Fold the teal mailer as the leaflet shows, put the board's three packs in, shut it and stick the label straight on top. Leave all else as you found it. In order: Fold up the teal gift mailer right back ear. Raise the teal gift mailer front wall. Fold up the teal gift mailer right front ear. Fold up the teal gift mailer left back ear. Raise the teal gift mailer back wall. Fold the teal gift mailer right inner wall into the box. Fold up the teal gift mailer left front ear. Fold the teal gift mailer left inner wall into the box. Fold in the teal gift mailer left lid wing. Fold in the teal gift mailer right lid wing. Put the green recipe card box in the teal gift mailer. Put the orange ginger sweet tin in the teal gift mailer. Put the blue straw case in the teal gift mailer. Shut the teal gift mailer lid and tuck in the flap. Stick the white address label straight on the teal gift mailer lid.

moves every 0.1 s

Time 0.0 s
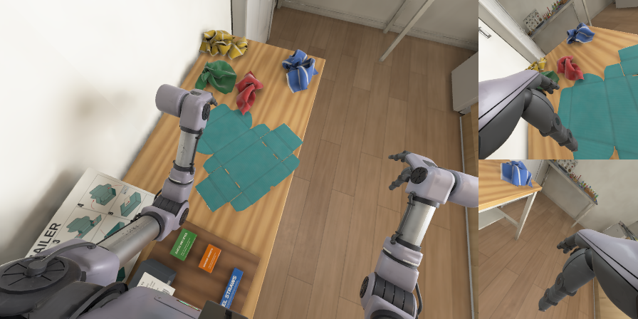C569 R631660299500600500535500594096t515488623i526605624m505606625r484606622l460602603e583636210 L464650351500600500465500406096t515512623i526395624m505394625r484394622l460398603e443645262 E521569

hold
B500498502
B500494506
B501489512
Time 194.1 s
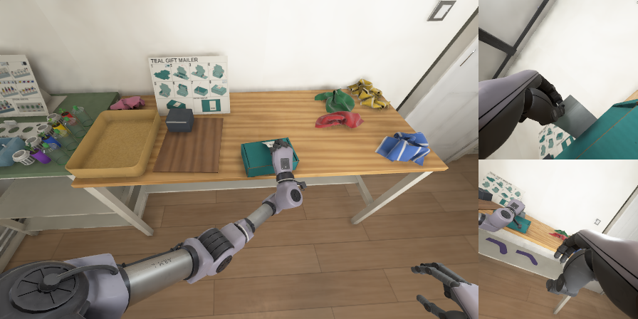C552 R604637259488589543511458590045t515517624i523577625m505577625r489540566l473538559e567642157 L534645379478534591490592463000t515456622i521445624m505447624r488457556l472460551e477640278 E542552

L502514491
L502516491
L501516493
L500516495
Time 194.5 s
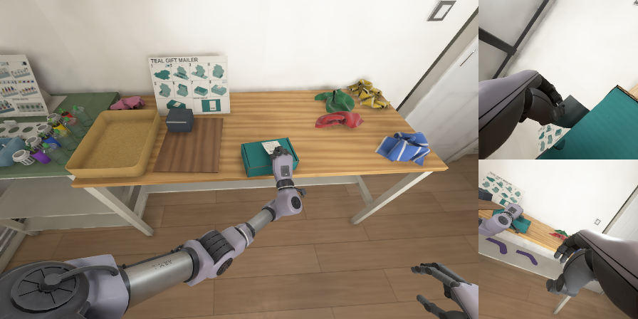C552 R604637259488589543511458590045t515517624i523577625m505577625r489540566l473538559e567642157 L534652375478534591490593463000t515456622i521445624m505447624r488457556l472460551e477640276 E542552

L501513496
L501509497
hold
hold
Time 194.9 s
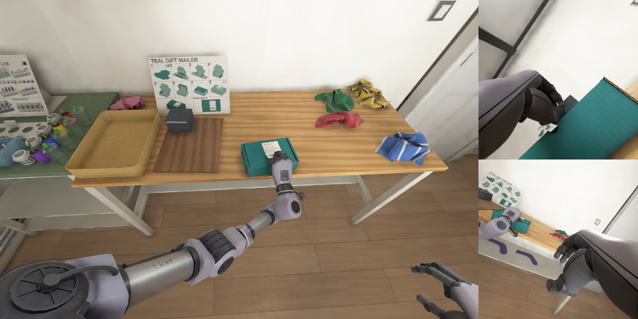C552 R604637259488589543511458590045t515517624i523577625m505577625r489540566l473538559e567642157 L535657373478534591490593463000t515456622i521445624m505447624r488457556l472460551e478639277 E542552

L500500500
hold
Lt500491497i500506498m500505497
L499498501499500497500t500497499i500502499m500502499
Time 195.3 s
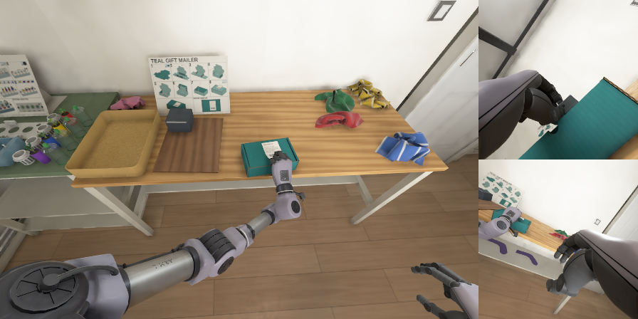C552 R604637259488589543511458590045t515517624i523577625m505577625r489540566l473538559e567642157 L535657373478534591490592463000t515456623i521445624m505447624r488457556l472460551e478639277 E542552

L499496502498499493500t500501500i500499500m500499500
L499494503496498489500
L499492504492498487500t500501500i500499500m500499500
L498492506483498488500t500501500i500499500
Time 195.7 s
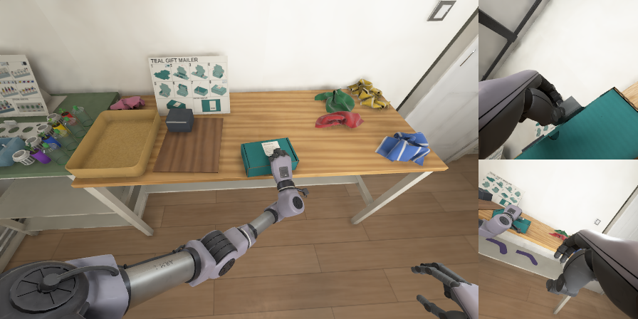C552 R604637259488589543511458590045t515517624i523577625m505577625r489540566l473538559e567642157 L534654375482543588505590457000t516458623i521444624m505445624r488457556l472460551e479639276 E542552

L497494508475499491500t500503500i500497500m500498499
L497494510471499493500t499510501i501493501m500492500r500501503l500501502
L498496510470500495500t499515501i501491501m500489501r500502506l500501504
L499498510470500495500t499516501r500503507l500501504
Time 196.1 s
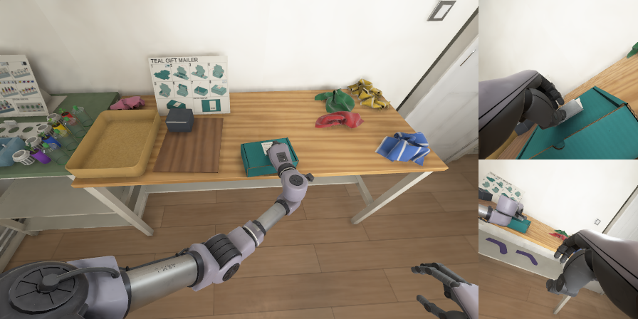C552 R604637259488589543511458590045t515517624i523577625m505577625r489540566l473538559e567642157 L533654377487573567514568428009t516463623i522439625m505440624r488457557l472460552e482637274 E542552

L499501509469500494500t499515501m500496501r500502506l500501505
L498504509468500494500t500513501r500501504l500501504
L498504508468500495500r500500503l500501504
L499504507469500495500l500501502
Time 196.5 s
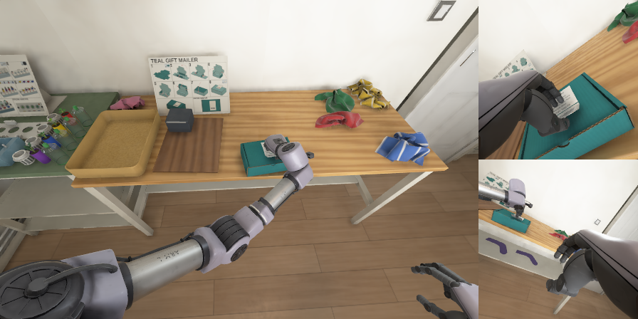C552 R604637259488589544511458590045t515517624i523577625m505577625r489540566l473538559e567642157 L533656380496598521518521404031t515480624i522434625m505434625r489460565l473462558e487627285 E542552

L499505506470500495500t499499501
L499505504475500496500t500497501
L499504504480500496500t500494501
L500504502487500497500t500493500
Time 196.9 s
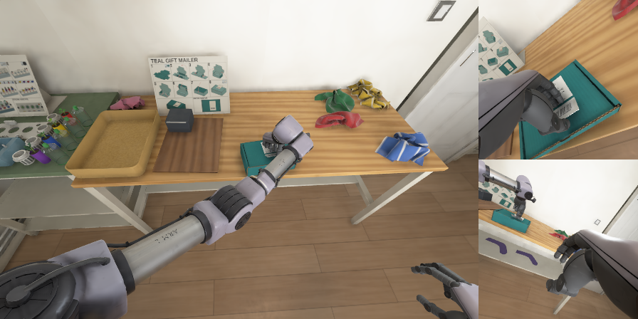C552 R604637259488589544511458590045t515517624i523577625m505577625r489540566l473538559e567642157 L533657380503599483518483403032t515481625i522434625m505434625r489460566l473462559e488612298 E542552

L499503501492500499500t500493499i500502500m500502500
Lt502483496i499507499m500507498r500500498l500500499
L499504499t503474493i499511497m500511496r500500497l500500497
Lt502478494i499508497m500508496
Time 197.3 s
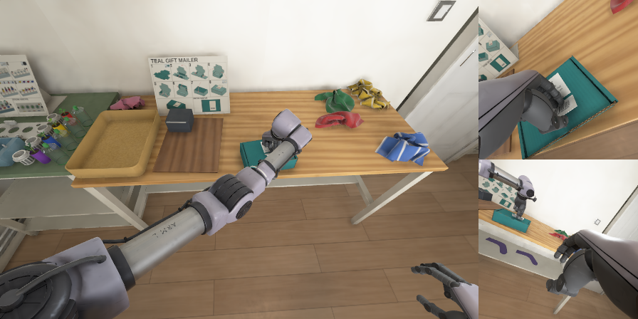C552 R604637259488589543511458590045t515517624i523577625m505577625r489540566l473538559e567642157 L533657381504597476518476405022t515474624i522438625m505437625r489460565l473462559e489607301 E542552

Lt501485496i500505498m500505498r500500497
Lt501491498i500501500m500501500l500500498
L499506498t501500500i500495501m500495501r500500499l500500499
L500506496501499500500t501513502i501484502m500484503r500500503l500500502
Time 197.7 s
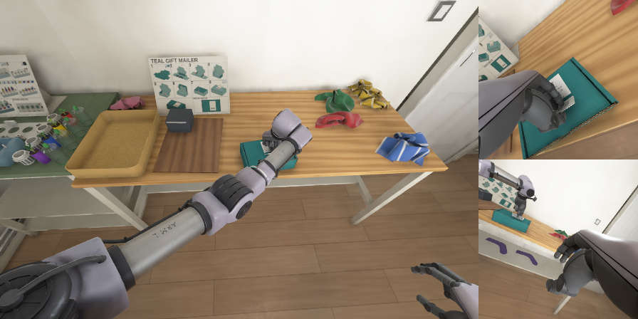C552 R604637259488589544511458590045t515517624i523577625m505577625r489540566l473538559e567642157 L533657381504597476518476405011t515467622i522441623m505441622r489460562l473462555e489607301 E542552

L500505493503500500500t500521502i502477502m500477503r500500504l500500504
L501502492504500501500t500521502i502480501m500480502r500500504
L502502491503500501500t499522501i502480501m500484501
L502502491502500501500t499520500i502482501m500487501
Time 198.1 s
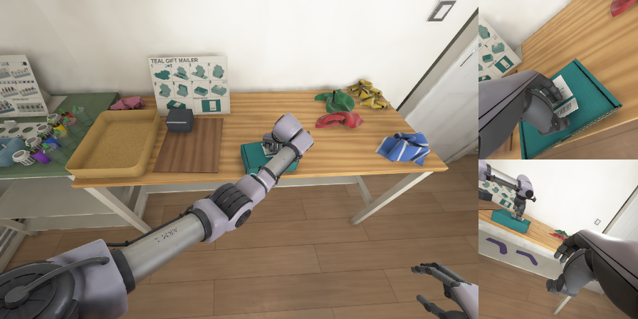C552 R604637259488589543511458590045t515517624i523577625m505577625r489540566l473538559e567642157 L533657378504598481518481404045t516483624i523425625m505421624r489460566l473462559e488613297 E542552

L501503492502500500500t499511500i501484500m500490501
L501504494t500499500i501487500
L500504495t500495500
L500504495t500495500m500498501
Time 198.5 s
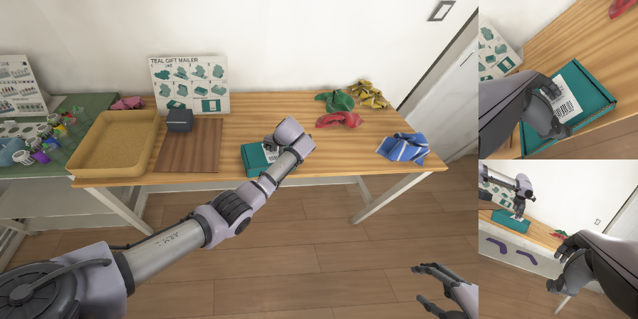C552 R604637259488589543511458590045t515517624i523577625m505577625r489540566l473538559e567642157 L534657376504599484518483403064t515492624i524413625m505413625r489460566l473462559e488616295 E542552

L500504496t500497500i500496500m500500501
L500504497i500499500m500503501
L500504497i500501500m500504501
Li500503500m500505500
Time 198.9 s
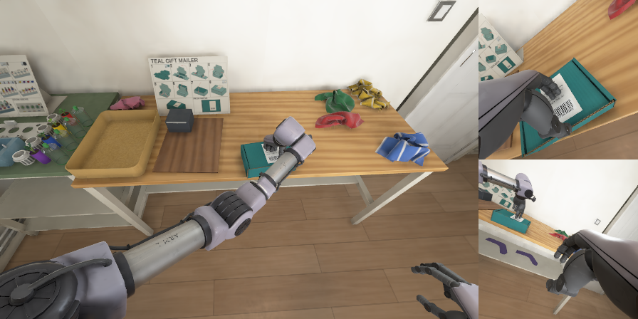C552 R604637259488589544511458590045t515517624i523577625m505577625r489540566l473538559e567642157 L534656376503599484518483403062t515489624i524410625m505413626r489460566l473462559e488617294 E542552

Li500505500m500505500
Li499506500
Li499507501
L498501500499504500500i499507501
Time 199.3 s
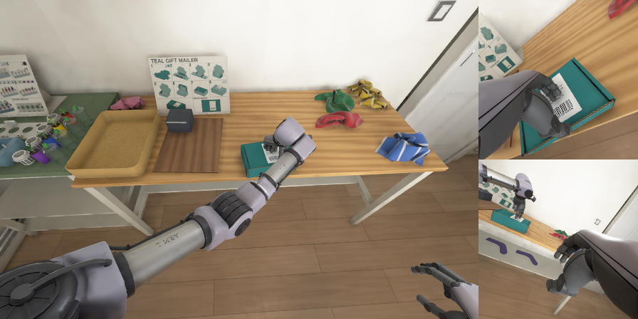C552 R604637259488589544511458590045t515517624i523577625m505577625r489540566l473538559e567642157 L534657375504599484518483403058t515489624i524413625m505418626r489460566l473462559e488617294 E542552

L497498500499507501500i499506501
L498495494500509500500i500504500
L501493486500509500500i500501500
L503497478500505500500i500499500
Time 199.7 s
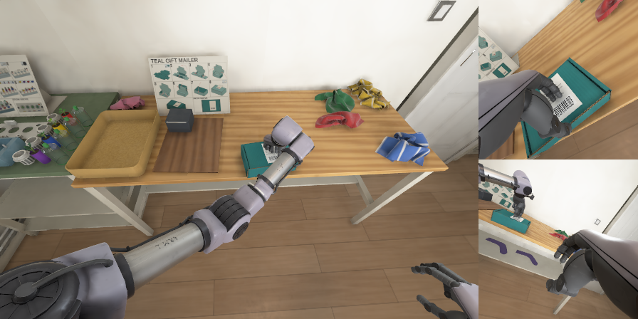C552 R604637259488589543511458590045t515517624i523577625m505577625r489540566l473538559e567642157 L533655374502599483507483402055t515489624i524420626m505418626r489460566l473462559e487620292 E542552

L504502476
L503507483
L501509493
L500503500
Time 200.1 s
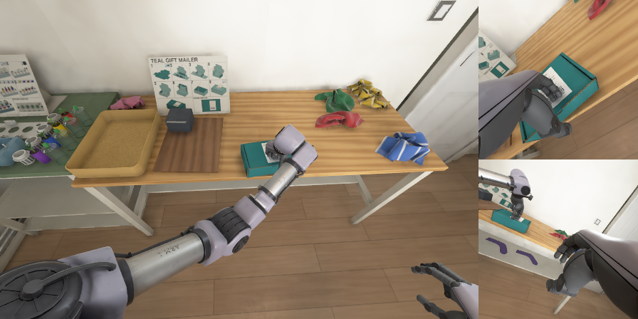C552 R604637258488589543511458590045t515517624i523577625m505577625r489540566l473538559e567642157 L534656366501599483505483402055t515489624i524418626m505418626r489460566l473462559e487625287 E542552

L500497501
L498494508i500498500
L497492518
L494494530
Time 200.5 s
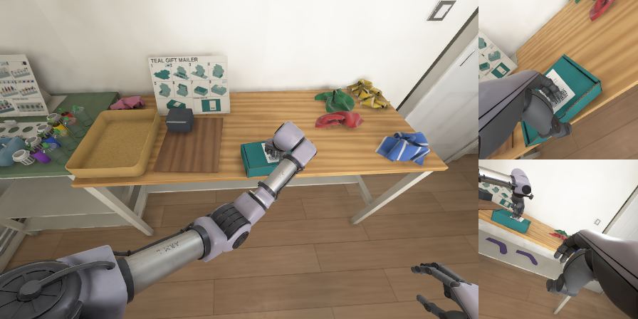C552 R604637259488589543511458590045t515517624i523577625m505577625r489540566l473538559e567642157 L534655369501598483505483402056t515489624i524418626m505418626r489460566l473462559e487622290 E542552

L493499536
L495505527
L498509514
L500508504
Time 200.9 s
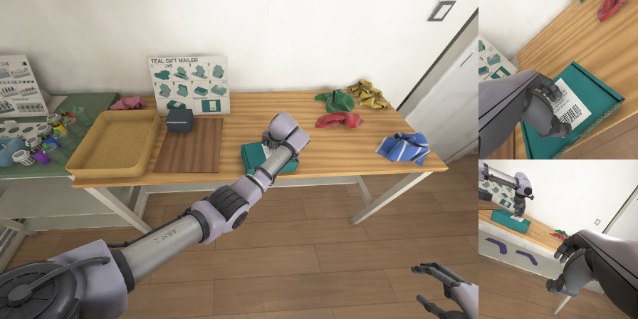C552 R604637259488589544511458590045t515517624i523577625m505577625r489540566l473538559e567642157 L532656380501598482505482402056t515489624i524417626m505418626r489460566l473462559e486615298 E542552

L499503502
L499498502
L498494505m500499500
L498495513
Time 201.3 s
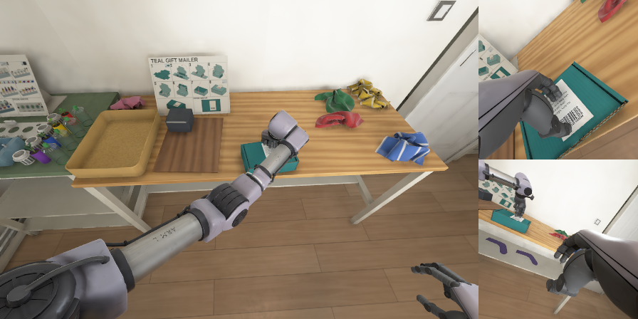C552 R604637259488589543511458590045t515517624i523577625m505577625r489540566l473538559e567642157 L531655382501598483505483402056t515489624i524418626m505418626r489460566l473462559e486613299 E542552

L497500519
L497505514
L499508504
L500504499
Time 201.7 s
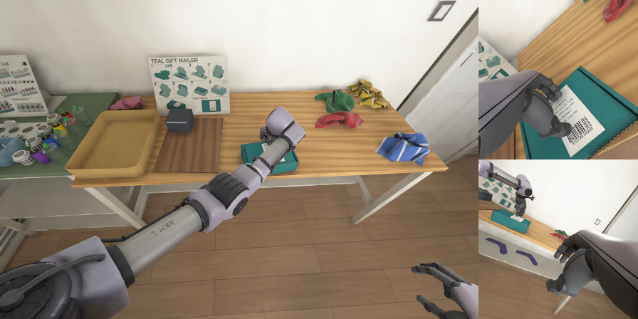C552 R604637259488589544511458590045t515517624i523577625m505577625r489540566l473538559e567642157 L530656388501599483505483402056t515489624i524418626m505418625r489460566l473462559e486607303 E542552

L500499498
L500495498
L500493500
L500495500
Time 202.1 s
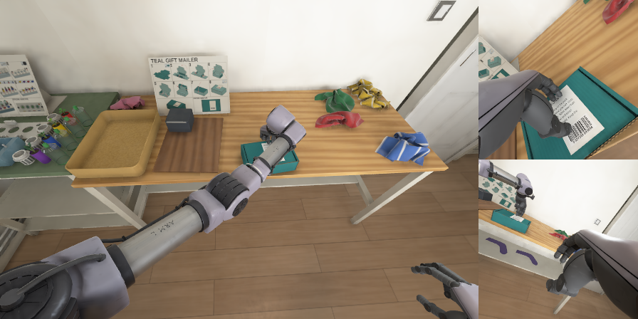C552 R604637259488589543511458590045t515517624i523577625m505577625r489540566l473538559e567642157 L530655387501599483505483402056t515489624i524417626m505418626r489460566l473462559e486607303 E542552

L500498500
hold
hold
L501490497
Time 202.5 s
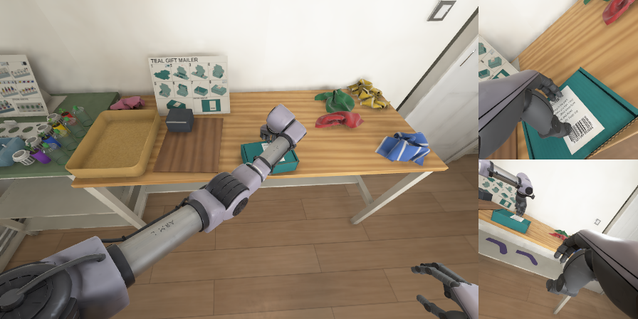C552 R604637259488589543511458590045t515517624i523577625m505577625r489540566l473538559e567642157 L530654387501598483505483402056t515489624i524417626m505418626r489460566l473462559e486607303 E542552

L500478494
L495467491502502500500
L487461488504503500500
L473464487508505500500
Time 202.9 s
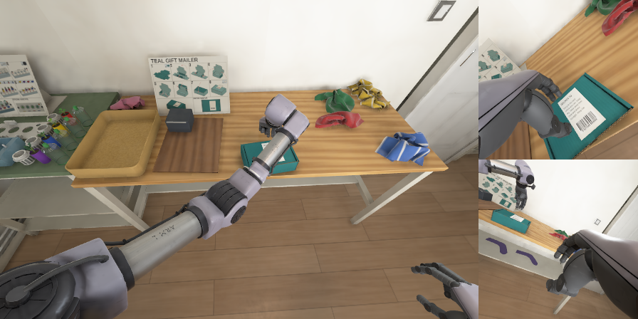C552 R604637259488589543511458590045t515517624i523577625m505577625r489540566l473538559e567642157 L527639383501599488502488401056t515489624i524417626m505417626r489460566l473462559e485613300 E542552

L461468487512507500500
L452470486514509500500
L448469486515510499500
L455472488513508499500
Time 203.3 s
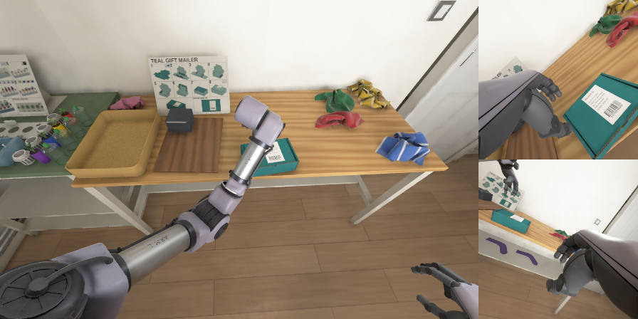C552 R604637259488589543511458590045t515517624i523577625m505577625r489540566l473538559e567642157 L506625378503600510489510401056t515489624i524417626m505417626r489460566l473462559e473630295 E542552

L465479491510506500500
L480488495506504501500
L492496498
hold
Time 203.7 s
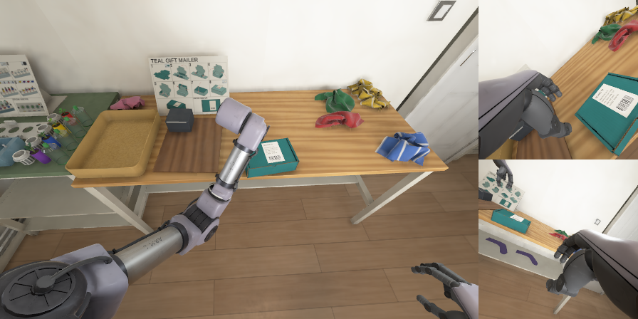C552 R604637259488589543511458590045t515517624i523577625m505577625r489540566l473538559e567642157 L499621376503599517484517403056t515489624i524417626m505417626r489460566l473462559e466635295 E542552

L500500501500500500500
hold
hold
hold
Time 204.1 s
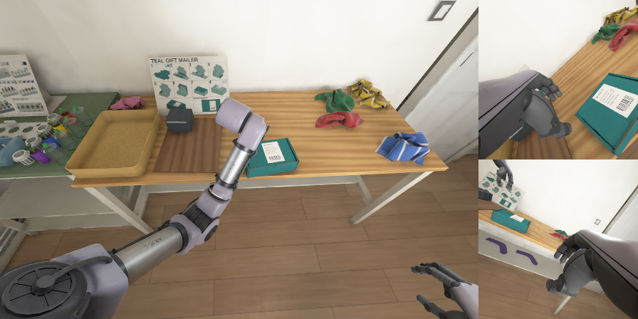C552 R604637259488589543511458590045t515517624i523577625m505577625r489540566l473538559e567642157 L499621376503599517484517403056t515489624i524417626m505417626r489460566l473462559e465635295 E542552

hold
hold
hold
hold
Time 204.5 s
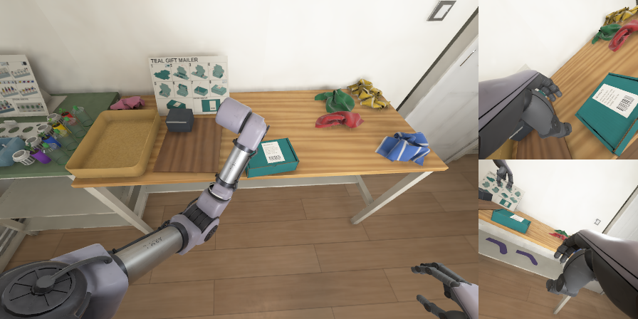C552 R604637259488589543511458590045t515517624i523577625m505577625r489540566l473538559e567642157 L499621376503599517484517403056t515489624i524417626m505417626r489460566l473462559e465635295 E542552

done
